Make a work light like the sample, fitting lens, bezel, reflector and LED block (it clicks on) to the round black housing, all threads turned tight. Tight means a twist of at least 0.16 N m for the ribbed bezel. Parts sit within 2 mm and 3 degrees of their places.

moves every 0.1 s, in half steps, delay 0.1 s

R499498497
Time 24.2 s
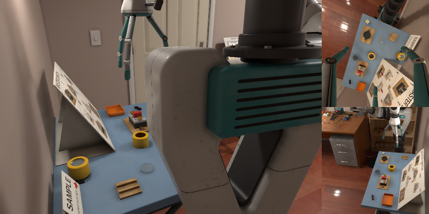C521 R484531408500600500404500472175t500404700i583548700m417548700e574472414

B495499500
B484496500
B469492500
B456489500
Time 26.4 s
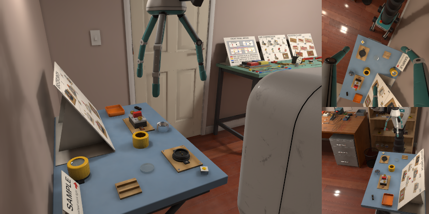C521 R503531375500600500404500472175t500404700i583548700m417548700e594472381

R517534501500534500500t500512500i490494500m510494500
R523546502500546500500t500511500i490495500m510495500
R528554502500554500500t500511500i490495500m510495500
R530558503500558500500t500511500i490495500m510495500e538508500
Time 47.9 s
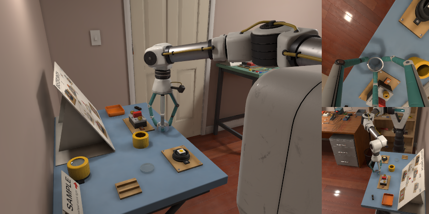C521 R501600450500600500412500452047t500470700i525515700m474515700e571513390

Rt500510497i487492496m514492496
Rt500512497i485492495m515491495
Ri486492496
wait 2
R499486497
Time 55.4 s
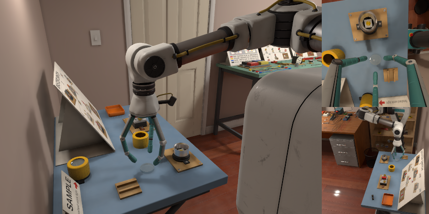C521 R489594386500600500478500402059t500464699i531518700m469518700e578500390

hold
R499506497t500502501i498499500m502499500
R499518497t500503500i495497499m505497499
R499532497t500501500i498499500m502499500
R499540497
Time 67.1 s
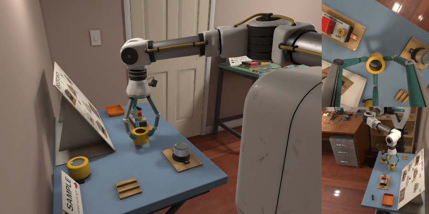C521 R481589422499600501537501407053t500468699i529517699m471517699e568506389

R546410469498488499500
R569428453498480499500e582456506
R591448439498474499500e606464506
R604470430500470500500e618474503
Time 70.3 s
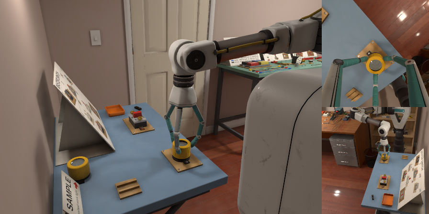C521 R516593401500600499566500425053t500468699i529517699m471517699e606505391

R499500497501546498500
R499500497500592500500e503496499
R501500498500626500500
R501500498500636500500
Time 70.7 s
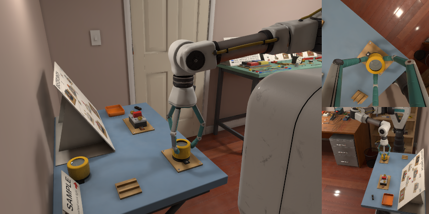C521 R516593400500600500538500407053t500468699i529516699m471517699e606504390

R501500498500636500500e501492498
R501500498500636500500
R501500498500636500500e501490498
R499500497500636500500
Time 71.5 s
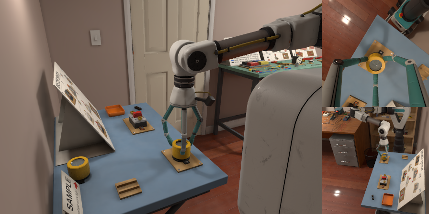C521 R516593400499600500404499471053t500468699i529517699m471517699e606501390

R499500497500636500500
R499500497500636500500e496488498
R499500497500636500500
R499500497500636500500m512491497
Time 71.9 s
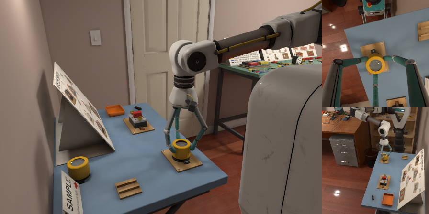C521 R516593400500600500414499551053t500468699i530516699m472517699e605498389

R497500496500636500500e495488497
R497500496500636500500i484493496
R497500496500636500500e493482497
R499498497500636500500
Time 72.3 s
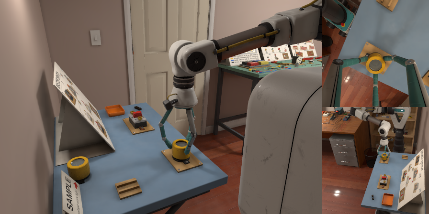C521 R516593400500600500480500598053t500467699i529517699m471517699e604496389

R499498497500636500500
R499500497500636500500e495488497
R499500497500636500500
R499500497500630500500t500507499i489494497m509494498e491482496
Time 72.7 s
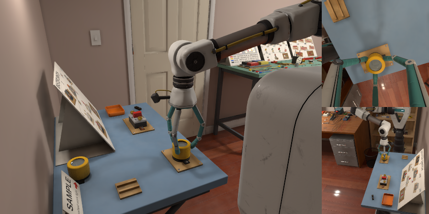C521 R516593400500600500559500581053t500467699i529517699m471517699e603493388

R499500497501590498500t500502500i496498500m503498500
R499498497500546500500t500499500i500501500m499500500
R499498497500514500500t500499500i501501500m499501500
Rt500498500i501501500m498501500
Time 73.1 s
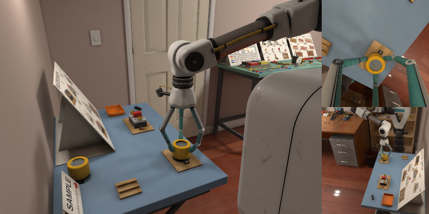C521 R516593400500600500591500542056t500466699i530517699m470518699e602491388

Rt500498500i501501500m498501500
Rt500498500i501501500
hold
R498498499500492500500t500499500i501501500m499500500
R498498499500452500500t500499500i501501500
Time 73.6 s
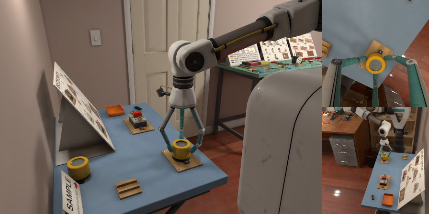C521 R516594400500600500590500543061t500463699i532518699m468518699e602491388

R499498497500408500500t500498500m499501500
R499498497500376500500e513520504
R499498497500364500500i501500500
R499496497500360500500e507516503
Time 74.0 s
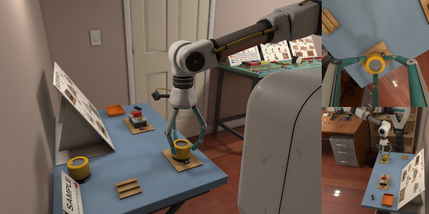C521 R516593400500600500546500589063t500462699i533519699m467519699e603494389

R499498497499360502500t500500501
R499498497499360502500e507516503
R501498498500362500500
R498496499500360500500
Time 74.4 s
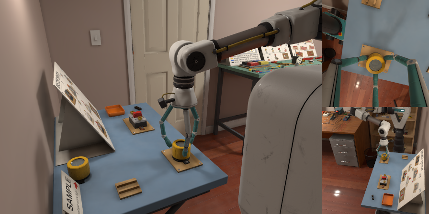C521 R516593400499600499473500596063t500462700i533519699m467519699e604496389

R499498497501360498500e503516504
R499498497501360498500
R499498497500360500500
R496496498500362500500e505516503
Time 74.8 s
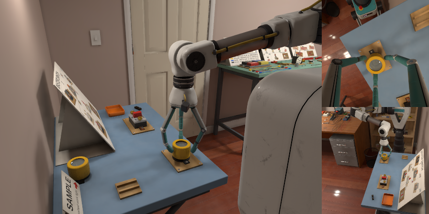C521 R516593400500600500406500533063t500462700i533519699m467519699e605500390

R499498497500362500500
R499498497500360500500e502506501
R499500497500360500500
R499498497500360500500
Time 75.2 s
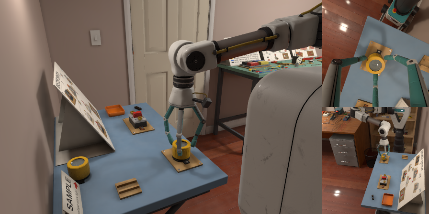C521 R516593400500600500413500451063t500462700i533519699m467519699e605502390

R499498497502360501500e504514502
R499498497502360501500
R499498497502360501500
R499498497501362498500e502508501
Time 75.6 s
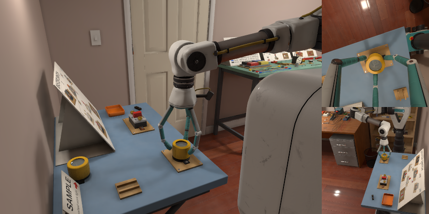C521 R516593400500600500480500402063t500462700i533519699m467519699e606504390

R499498497501370498500t500503500i498499501m502499501
R497498496500408500500t500505500i496498501m503498501
R497498496500452500500t500505500i496498500m504497500
Rt500506500i495497500m504497500
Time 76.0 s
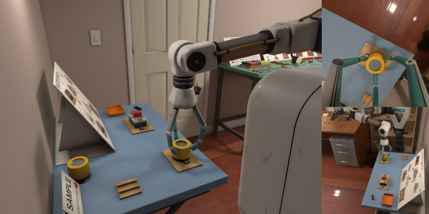C521 R516593400500600500540500408057t500465700i530517700m470518700e606505390

R499498497t500500499i495497500m501499500
Rt500502499i497498499m503499499
Rt500507498i492495498m508495498
Rt500512498i488493497m513493497
R499498497500508500500t500513497i486492496m515491496
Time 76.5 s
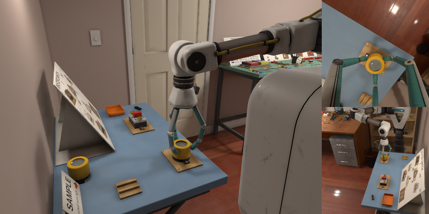C521 R516593400500600500541500409054t500466699i528517700m471517699e606505390

R499498497500548500500
R499498497500594500500t500512498e501490498
R499498497500626500500i486492496
R499498497500636500500
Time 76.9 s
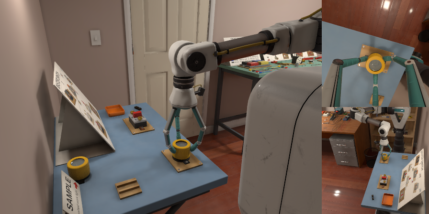C521 R516594400500600500497500400053t500467699i528516699m471517699e606504390

R499498497500638500500e498494499
R499498497500640500500
R499496497500640500500e496488498
R499498497500640500500
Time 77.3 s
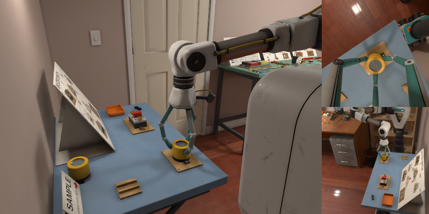C521 R516594400500600500423500436053t500467699i528516699m471517699e606502390

R498498499500640500500
R498498499500640500500m513489497e496488498
R498496499500640500500
R498496499500640500500
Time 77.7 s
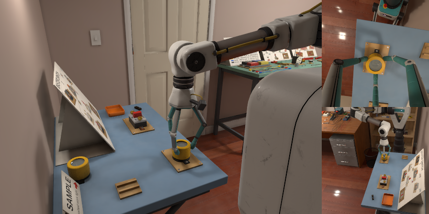C521 R516594400500600500401500516053t500467699i529517699m472517699e605500390

R499498497500640500500e501492498
R499498497500640500500
R499498497500640500500e499486497
R501498498500640500500
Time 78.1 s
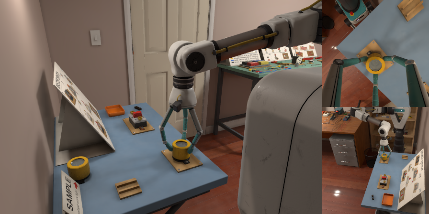C521 R516594400500600500448500585053t500467699i528517699m471517699e604498389

R501496498500638500500e497484496
R501498498500638500500
R499498497500640500500e500482496
R499496497500640500500
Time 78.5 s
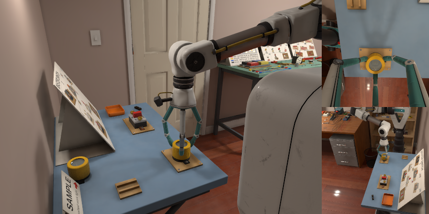C521 R516594400500600499529501596053t500467699i529516699m472516699e604495389

R499496497500640500500e494478495
R499498497500632500500
R499498497500592500500
R499496497500548500500
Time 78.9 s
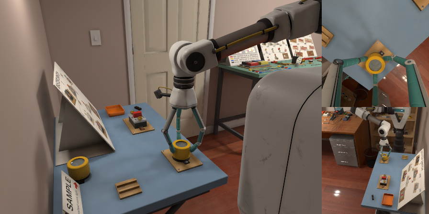C521 R516594400499600500588501548053t500467699i528516699m471516699e603492388

hold
hold
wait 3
Rt500506499i493496499m507495499
Rt500499500i500500501m501500500
